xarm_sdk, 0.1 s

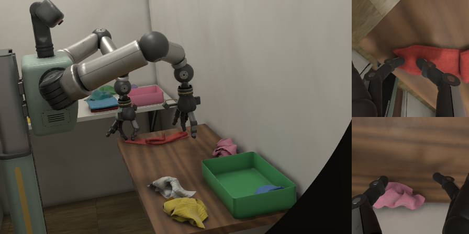R 545 -122 104, 0 1 -100, -6 100 1, 79, tips 0 -49 145, 23 101 131, 0 48 147, -23 101 131. L 361 199 19, 0 0 -100, 70 -72 0, 19, tips 0 19 145, 23 -103 129, 0 -17 146, -23 -102 130. Base. Camera -3 -1859 686, 27 92 -27, 95 -30 -9
right.set_servo_cartesian([544.6, -121.7, 104.1, 179.5, -0.2, -176.5])
right.set_gripper_position(535)
right.move_thumb(0.0, -49.3, 145.2)
right.move_index(23.0, 101.2, 130.5)
right.move_middle(0.0, 47.8, 146.6)
right.move_ring(-23.0, 101.1, 130.6)
left.set_servo_cartesian([360.9, 199.1, 18.5, 179.8, 0.1, 44.1])
left.set_gripper_position(126)
left.move_thumb(0.0, 19.1, 144.6)
left.move_index(23.0, -102.9, 128.9)
left.move_middle(0.0, -17.3, 146.2)
left.move_ring(-23.0, -101.9, 129.9)
base.move(0.0, 0.0, 0.0)

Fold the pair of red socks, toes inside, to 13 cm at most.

right.set_servo_cartesian([544.6, -121.6, 104.2, 179.5, -0.2, -176.5])
right.set_gripper_position(540)
right.move_thumb(0.0, -48.8, 145.2)
right.move_index(23.0, 103.2, 128.6)
right.move_middle(0.0, 48.2, 146.5)
right.move_ring(-23.0, 102.8, 128.9)
left.set_servo_cartesian([360.6, 199.5, 16.5, 180.0, 0.1, 44.1])
left.set_gripper_position(27)
left.move_thumb(0.0, 12.1, 142.1)
left.move_index(23.0, -98.4, 132.4)
left.move_middle(0.0, -6.7, 142.1)
left.move_ring(-23.0, -98.4, 132.3)
base.move(0.1, 0.1, 0.0)
